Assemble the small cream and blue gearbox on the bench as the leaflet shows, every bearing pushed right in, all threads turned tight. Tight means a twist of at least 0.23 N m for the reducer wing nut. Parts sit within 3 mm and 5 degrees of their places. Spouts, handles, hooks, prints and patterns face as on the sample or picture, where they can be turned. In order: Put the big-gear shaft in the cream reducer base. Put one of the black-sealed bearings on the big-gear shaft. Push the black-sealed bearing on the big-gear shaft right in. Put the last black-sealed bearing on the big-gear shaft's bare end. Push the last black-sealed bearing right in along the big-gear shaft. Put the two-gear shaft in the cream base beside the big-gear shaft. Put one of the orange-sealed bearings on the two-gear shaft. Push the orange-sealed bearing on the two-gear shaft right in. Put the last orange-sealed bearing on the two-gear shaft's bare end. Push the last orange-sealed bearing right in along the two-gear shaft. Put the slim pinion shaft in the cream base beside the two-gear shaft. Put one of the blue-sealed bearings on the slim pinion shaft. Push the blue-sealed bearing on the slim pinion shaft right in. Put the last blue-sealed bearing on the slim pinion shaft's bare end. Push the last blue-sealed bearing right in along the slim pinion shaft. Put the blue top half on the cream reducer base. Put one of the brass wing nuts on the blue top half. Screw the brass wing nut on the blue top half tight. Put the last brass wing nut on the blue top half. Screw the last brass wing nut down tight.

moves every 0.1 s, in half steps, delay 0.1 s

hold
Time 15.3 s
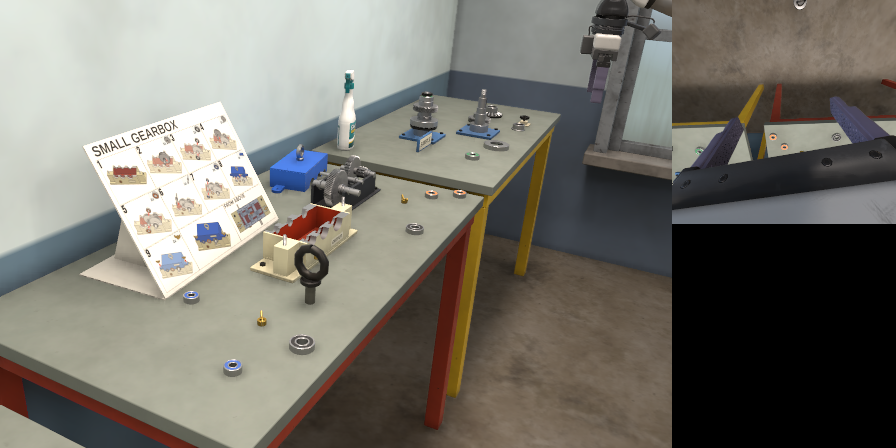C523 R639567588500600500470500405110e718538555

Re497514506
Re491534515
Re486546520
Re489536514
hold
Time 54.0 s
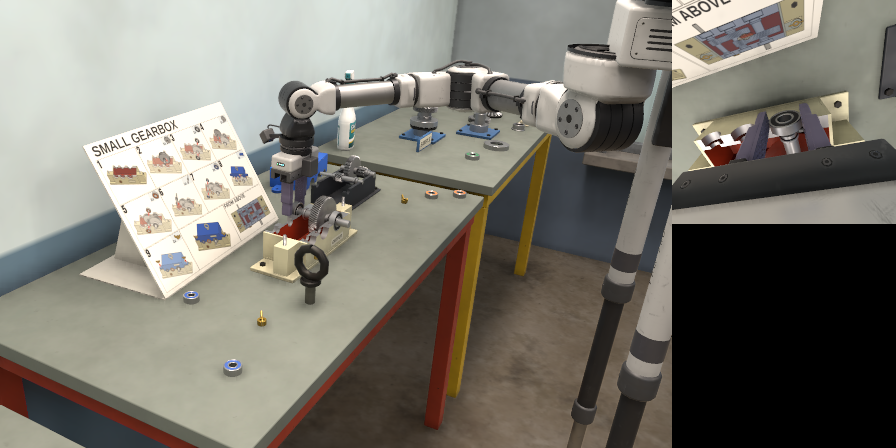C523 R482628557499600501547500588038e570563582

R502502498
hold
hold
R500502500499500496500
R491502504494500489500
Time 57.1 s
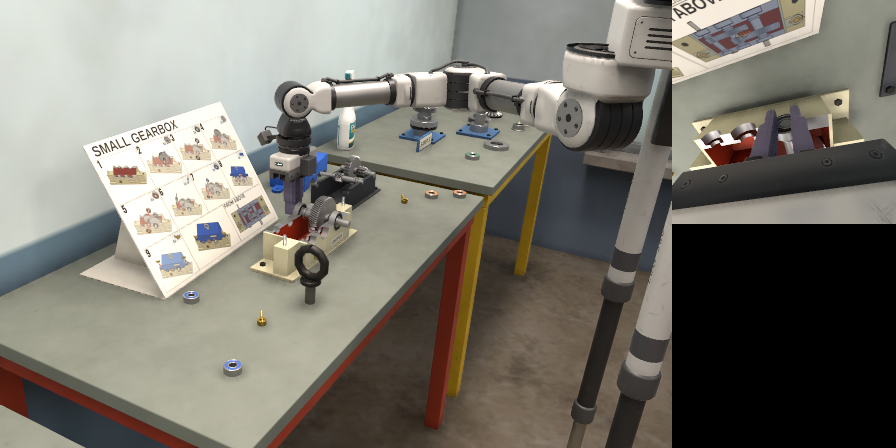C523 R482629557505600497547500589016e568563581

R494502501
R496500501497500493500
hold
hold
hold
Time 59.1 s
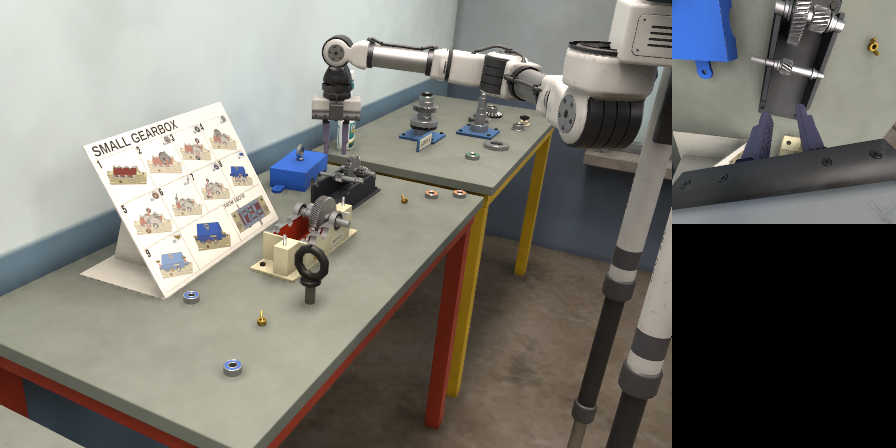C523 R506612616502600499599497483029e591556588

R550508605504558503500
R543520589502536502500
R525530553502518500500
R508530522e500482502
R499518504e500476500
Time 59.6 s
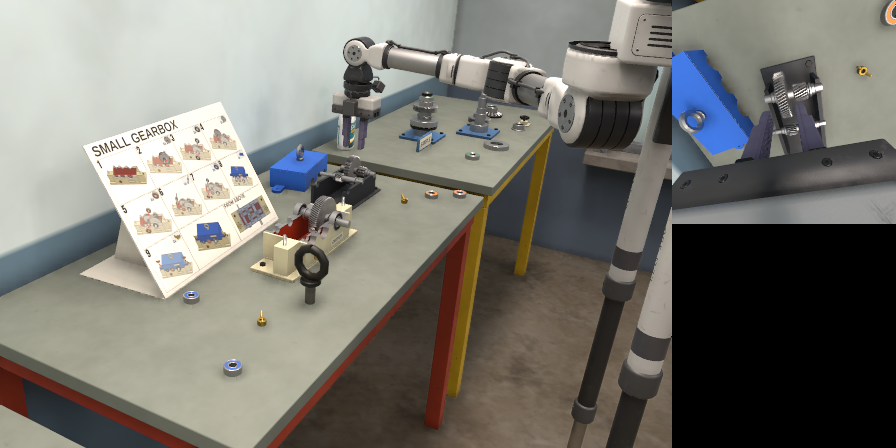C523 R514618635501600500588499453029e592557589

Re500490500
R500502498
hold
hold
hold
R498508500
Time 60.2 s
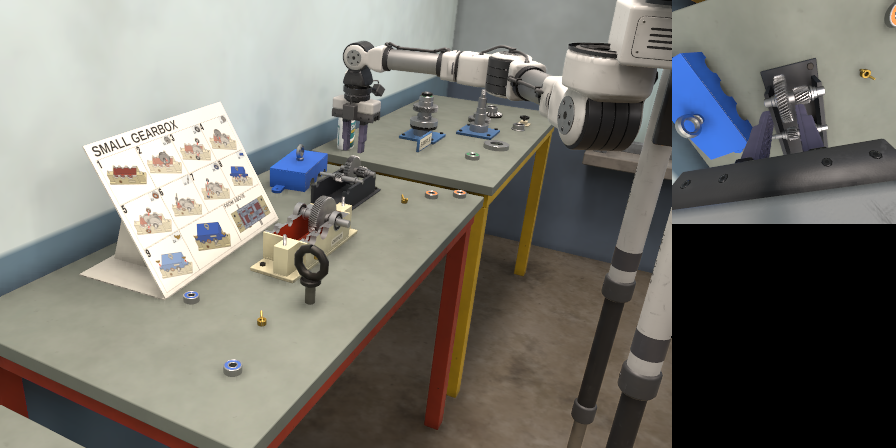C523 R515618635501600500588499453029e592556589

R498518500
R500530500
R500534502
R500530502
R500522500
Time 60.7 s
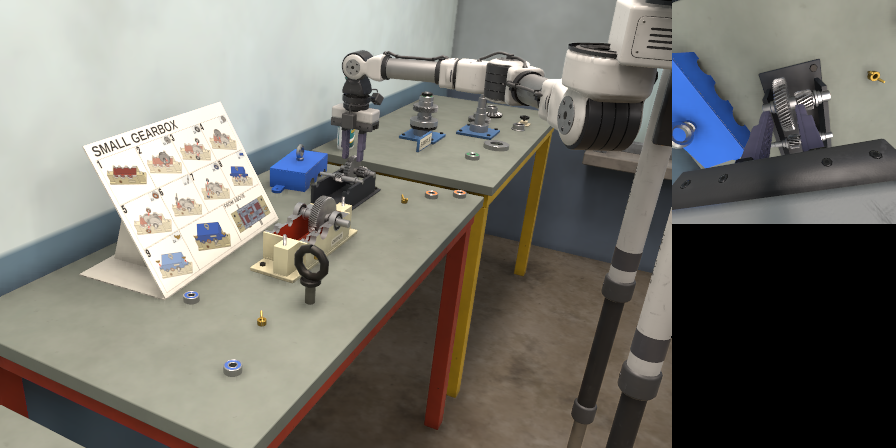C523 R514625635501600500588499453029e592560588

R502512500
hold
R500500500
hold
R500500500498500500470
hold
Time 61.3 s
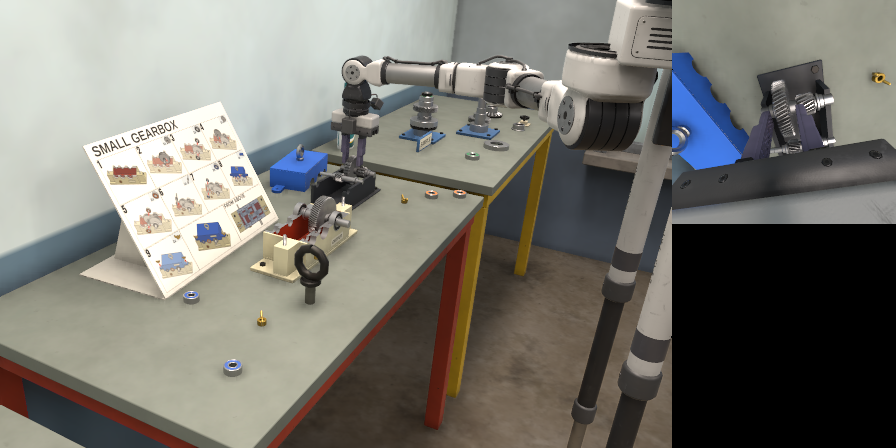C523 R515627635501600499588499453029e592561588

hold
hold
hold
hold
hold
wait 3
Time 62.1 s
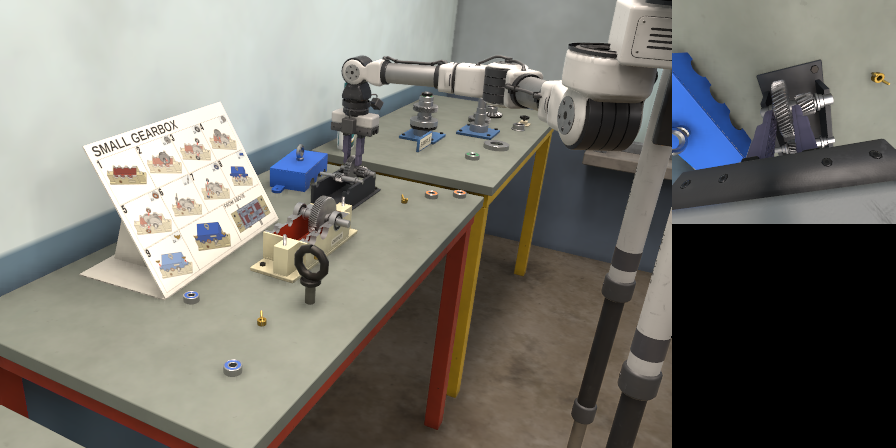C523 R515627635501600499588498453015e591561588

R500498500
R500486500
R500472500
R500450500e504468501
R501436496
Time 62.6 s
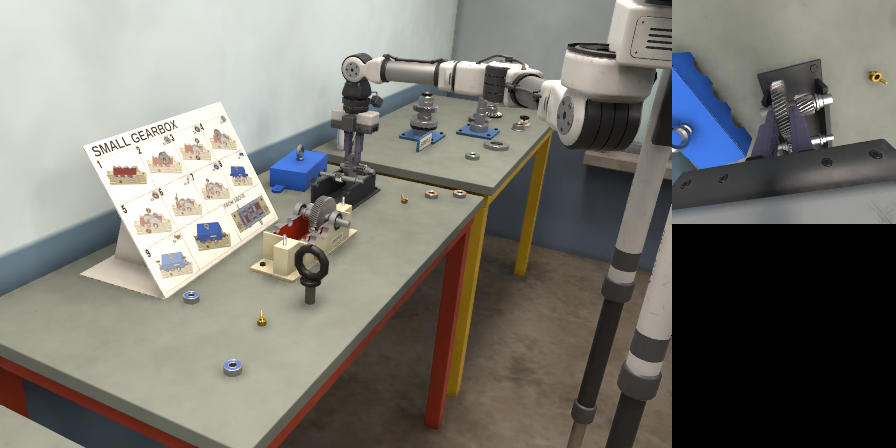C523 R515623635501600499588498453015e592558589

R496426487
R489432470
R479446435
R469462403e514478501
R462472387e508482499
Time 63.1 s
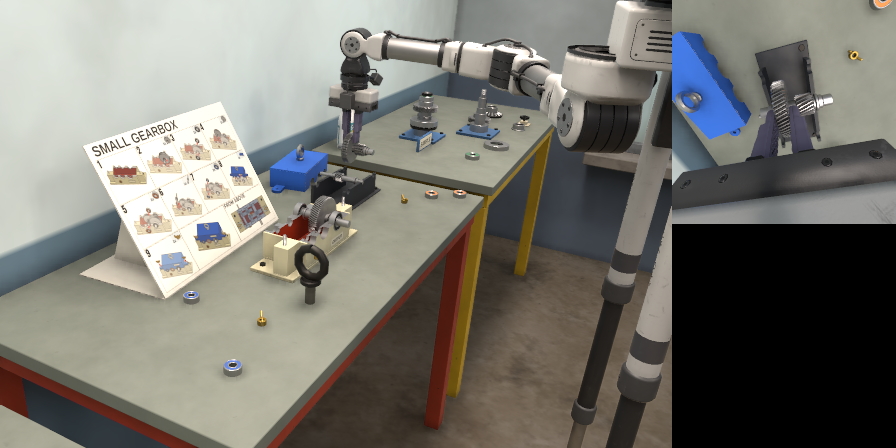C523 R510608622501600499588499453015e595551589

R463480383e496486499
R463488381e490494498
R461488381e482492497
R461488381e474492495
R461486381498498500500e465492493
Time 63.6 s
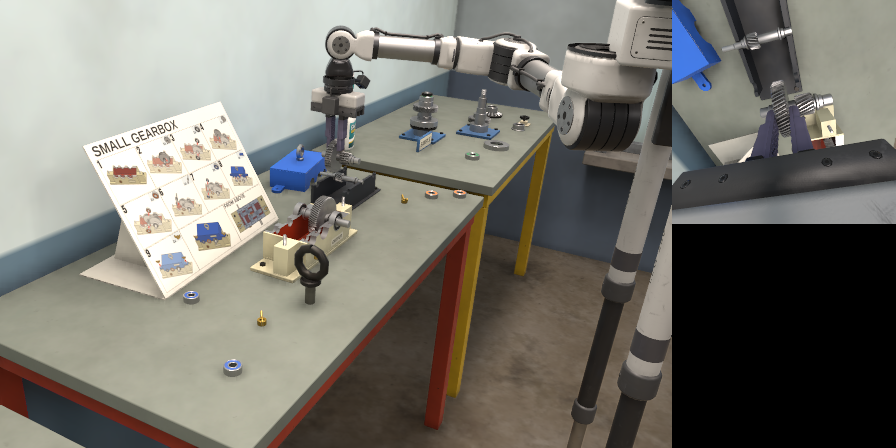C523 R501605590501600500588499453015e591549588

R461486381e455496492
R461486383e449492489
R463488383e444492486
R463490383e442494483
R463496383e433496477
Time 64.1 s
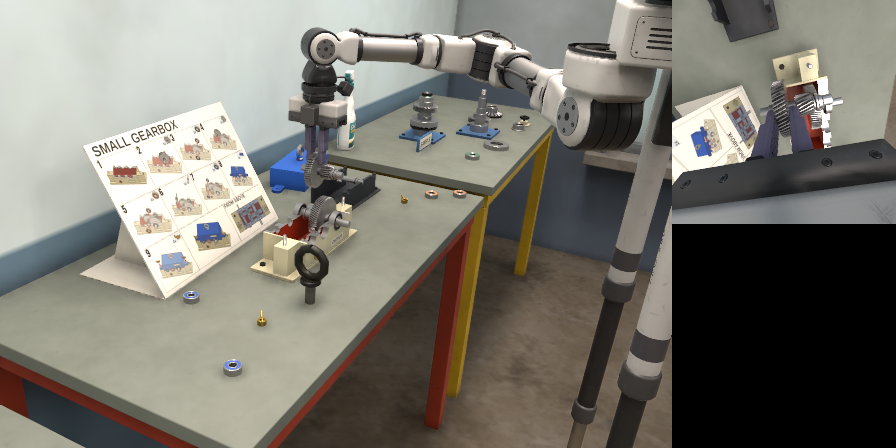C523 R490603559501600500589499454015e577548585

R465506390e435502476
R474522418e451510481
R485536450e470518488
R493546480e487524495
R499548496e496524499
